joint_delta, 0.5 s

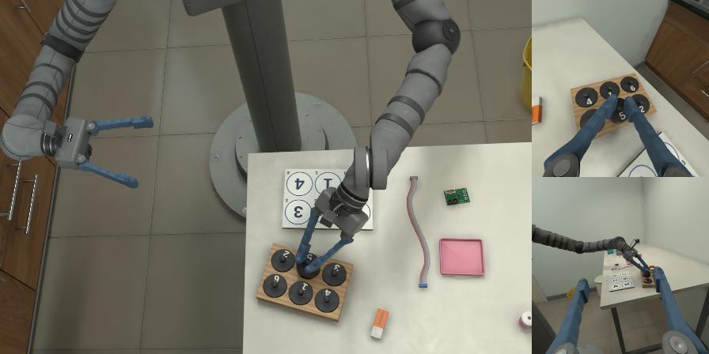R joints -18 35 38 115 -85 96 -95, 383 -336 233, 44 90 -7, 90 -44 3, 124. L joints 56 17 -64 75 -127 56 -34, 664 -84 69, 33 -66 -67, -90 -45 0, 13. Camera 1087 -147 1414, -43 3 -90, 30 95 -11

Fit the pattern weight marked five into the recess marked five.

L489495499486504486489487
